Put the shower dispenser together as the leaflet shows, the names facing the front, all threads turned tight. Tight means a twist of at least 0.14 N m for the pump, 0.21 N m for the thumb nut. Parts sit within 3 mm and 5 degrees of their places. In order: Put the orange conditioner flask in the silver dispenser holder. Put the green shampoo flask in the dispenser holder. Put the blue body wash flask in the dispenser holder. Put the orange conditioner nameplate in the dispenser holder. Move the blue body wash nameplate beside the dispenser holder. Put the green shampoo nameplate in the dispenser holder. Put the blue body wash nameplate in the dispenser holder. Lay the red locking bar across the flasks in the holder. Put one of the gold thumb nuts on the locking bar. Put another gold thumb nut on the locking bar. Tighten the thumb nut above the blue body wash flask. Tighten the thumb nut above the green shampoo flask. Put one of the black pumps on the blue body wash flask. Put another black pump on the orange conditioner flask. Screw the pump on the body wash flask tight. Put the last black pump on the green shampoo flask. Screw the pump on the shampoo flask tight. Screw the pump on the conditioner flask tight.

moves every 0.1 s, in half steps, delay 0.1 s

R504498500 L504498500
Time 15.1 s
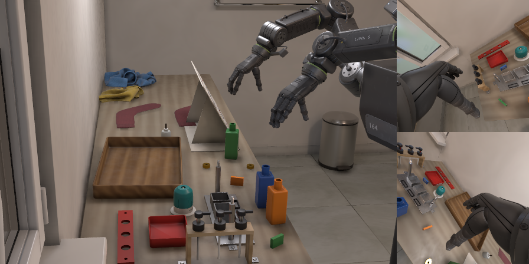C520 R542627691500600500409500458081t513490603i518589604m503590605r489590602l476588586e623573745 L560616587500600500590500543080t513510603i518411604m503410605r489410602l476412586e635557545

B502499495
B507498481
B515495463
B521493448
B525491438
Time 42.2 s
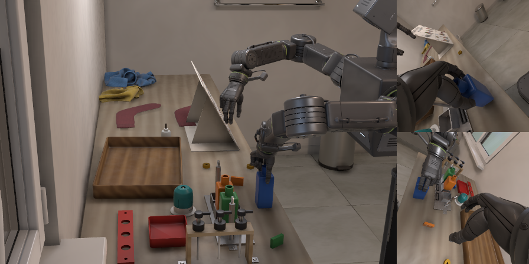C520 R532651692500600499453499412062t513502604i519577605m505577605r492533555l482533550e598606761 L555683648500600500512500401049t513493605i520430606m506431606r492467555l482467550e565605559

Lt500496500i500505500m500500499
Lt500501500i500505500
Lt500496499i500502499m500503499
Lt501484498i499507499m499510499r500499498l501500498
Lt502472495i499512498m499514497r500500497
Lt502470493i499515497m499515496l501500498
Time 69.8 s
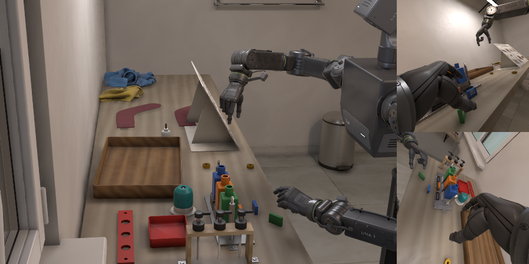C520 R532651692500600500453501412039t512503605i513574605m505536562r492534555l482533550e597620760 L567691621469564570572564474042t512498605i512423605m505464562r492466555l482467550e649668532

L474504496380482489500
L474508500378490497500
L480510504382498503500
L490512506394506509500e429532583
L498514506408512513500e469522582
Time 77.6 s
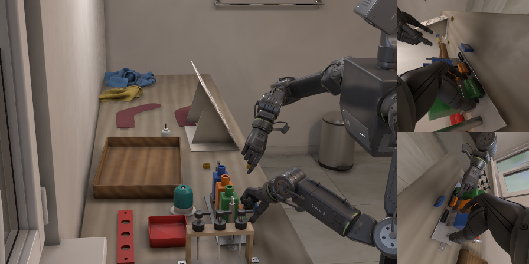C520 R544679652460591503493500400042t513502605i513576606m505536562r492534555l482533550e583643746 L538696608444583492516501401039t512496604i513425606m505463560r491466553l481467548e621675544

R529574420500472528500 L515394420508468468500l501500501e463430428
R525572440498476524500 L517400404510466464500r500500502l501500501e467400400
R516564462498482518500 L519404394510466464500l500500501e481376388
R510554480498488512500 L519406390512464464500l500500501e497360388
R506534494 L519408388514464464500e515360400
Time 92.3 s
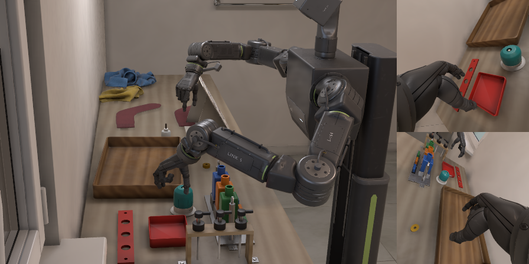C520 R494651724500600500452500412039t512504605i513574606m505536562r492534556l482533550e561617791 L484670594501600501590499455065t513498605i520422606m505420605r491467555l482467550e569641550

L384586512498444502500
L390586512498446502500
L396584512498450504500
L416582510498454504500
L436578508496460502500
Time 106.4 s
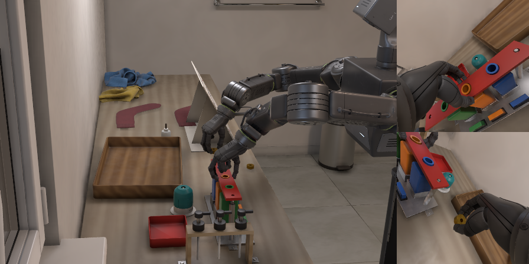C520 R515675680500600500416500446019t513522605i519554605m505554606r492535548l482534544e583632751 L522673624500600501599500512039t513488605i520437606m505437605r491464547l482465543e566597560

hold
hold
hold
L502504498502500500500
L502510498504500500500
L502518496
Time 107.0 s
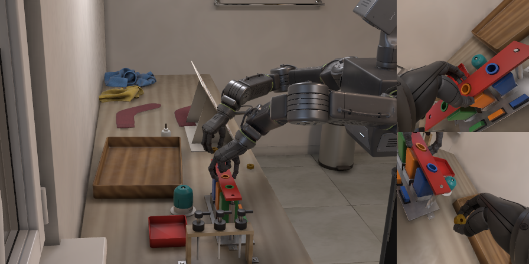C520 R516674678500600500417500444019t513522605i519554605m505554606r492535548l482534544e582632750 L522673624500600501599500512039t513488605i520437606m505437605r491464547l482465543e566597560

L502520498e498508500
L504516498
L504510498
L504506498
hold
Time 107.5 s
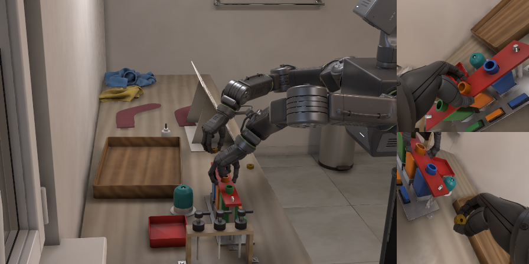C520 R516674678500600500417500444019t513522605i519554605m505554606r492535548l482534544e582632750 L522676624500600502599500512039t513488605i520437606m505437605r491464547l482465543e566599560

L502500498
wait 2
R506480466500488500500 Lt500489499i500506499m500505499
R510462434500476500500 L502500498502502500500t500499500i500500501m500500501
R514448404500466500500 Lt500501500i500499500m500499500
R516446396500464500500 L502500498502500500500t500501500i500498500m500498500
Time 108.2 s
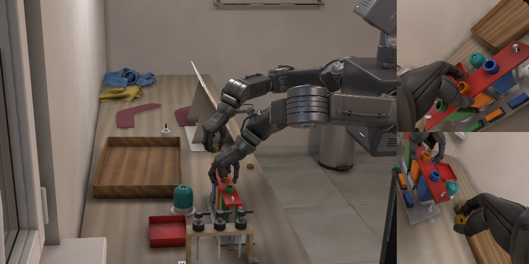C520 R516671673500600500421500438019t513522605i519554605m505554606r492535548l482534544e580633749 L522677624500600502599500512041t512490605i520436606m505436606r491464547l482465543e566599560

R514464402500466500500t500518494i500493498r500501499l500501499 Lt500501500i500498500m500498500
R514484416500470500500t500520494i499492498m500489495 Lt500502500i500497500m500497500
R510510442500478500500i499492498 Lt500507499i500491499m500492499r500502502l500501503
R508524468500486500500t501520494 L504494498i500491499m500492499r500502503
R504524488t502517495i499494498m499489495 L506464492498508502500t500503500m500494500r500501506l501501505
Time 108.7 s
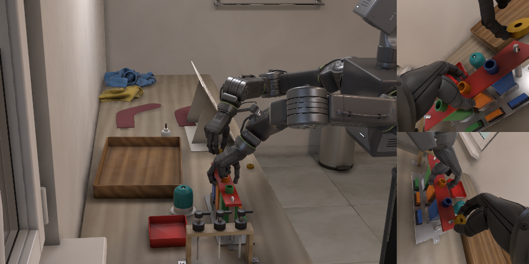C520 R519666656500600500436500423019t512522605i520553605m506555606r492536547l482535543e570635739 L522677624500600503599500512053t512495604i520429606m505430605r491465548l481466544e566599560

Rt502514496i499495499m499491496 L510432480498516502500r500501504l500500503
R502504498 L522420446498530500500r500500504l500500502e548446422
L536426410500542500500r500500502l500500501e574448386
L548442380500552500500r500500502l500500501
L556454366498556500500
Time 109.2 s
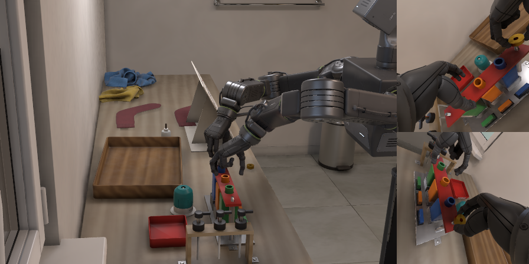C520 R519669655500600500437500422020t513522605i520554606m505555605r492536547l482535543e569636738 L525665615500600502600500495058t512496605i520425605m505425605r492466554l482466548e572592550

L558462362498558500500l501500501
L560466362498558498500e646524366
L558468362498558498500e654548379
L558468362498556500500l500501501
L558468362500556500500
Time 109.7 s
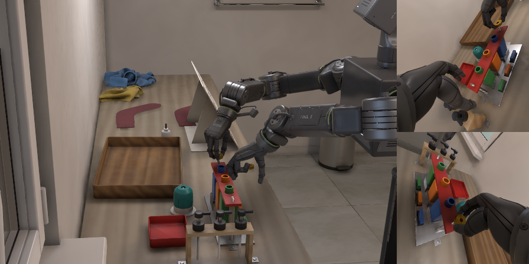C520 R519669655500600500437500422020t513522605i520554606m505555605r492536547l482535543e569636738 L537658588501600501590500457058t512496605i520425605m505425605r492466555l482466549e598592522

L556466364500556500500
L552470378500552500500
L544474398500546502500
L532482432500532500500
L518490464
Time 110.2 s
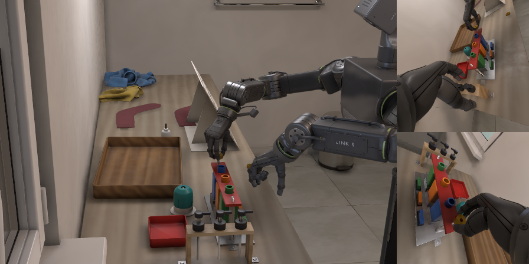C520 R519669655500600500437500422020t513522605i520554606m505555605r492536547l482535543e569636738 L546652563499600500570501429058t512496605i520425605m505425605r492466555l482467550e625603510

hold
hold
L502498500500500500500
hold
hold
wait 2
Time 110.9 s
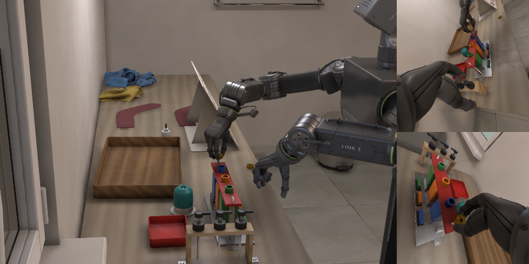C520 R519669655500600500437500422020t513522605i520554606m505555605r492536547l482535543e569636738 L548651560500600501567501425058t512496605i520425605m505425605r492466555l482467550e628605509

R502500504 L500500502
hold
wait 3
R502502502496498502500
R500508502494498504500
R500512502
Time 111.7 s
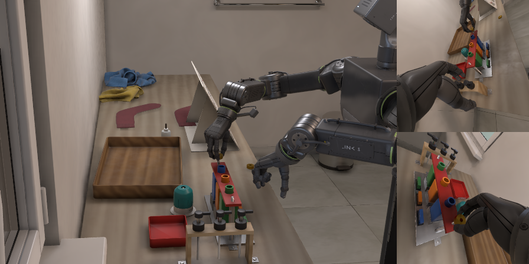C520 R519669655500600500437499422020t513522605i520554606m505555605r492536547l482535543e570636738 L547651560500600501567501425058t512496605i520425605m505425605r492466555l482467550e628605509

R500514500496500502500
R502514500
R502514500
R502514502
R502510502
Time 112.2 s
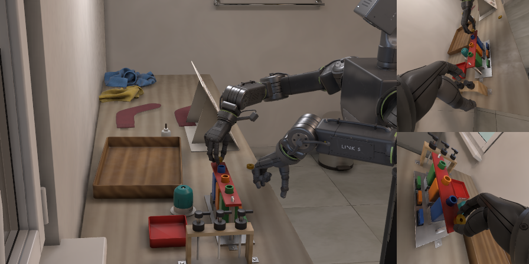C520 R519672655499600497438497422020t513522605i520554606m505554605r492536547l482535543e571638739 L548651560500600501567501425058t512496605i520425605m505425605r492466555l482467550e628605509

R500506502
Rt500517496i499493498
Rt501519494i499492497m499490496
Rt501521494
hold
Rm500490496
Rt500510497i499496499m500495498
Rt500499500i500499500m500499500
Ri500501500m500501500
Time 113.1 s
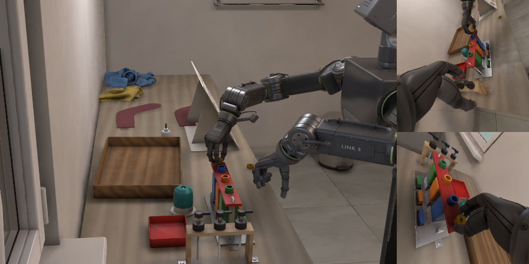C520 R519673655499600497438497422020t513521605i520553605m504554605r492536547l482535543e571638739 L548651560500600501567501425058t512496605i520425605m505425605r492466555l482467550e628605509

Rt500499500i500502500m500502500
Rt500499500i500502500m500503500
Rt500498500i500503500m500503500 L504498502
R504480506500496500500t499492500i500509500m500508500r500500502l500499503
R508448512500490500500t499488499i500514500m500513500r500499503e498472512
R520440538500480500500t499491500m501511500r500499506l501498505e514462532
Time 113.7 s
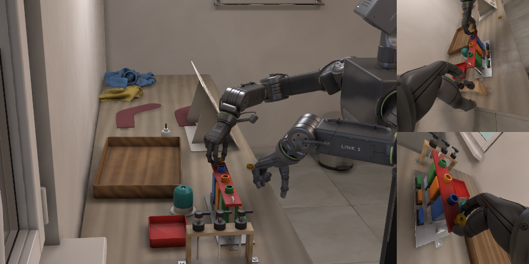C520 R518673655499600497438497422030t514516605i521559605m504559605r492536547l482535543e571638739 L548651560500600501567501425058t512496605i520425605m505425605r492466555l482467550e628605509

R540460574500466500500i499507500r500499505l500499503e544460558
R556494606500456500500t500499500l500500502e574462578
R566522624500450500500m500501500r500500502l500500501
R568534630500448500500r500500502l500500501
R568542630502448498500
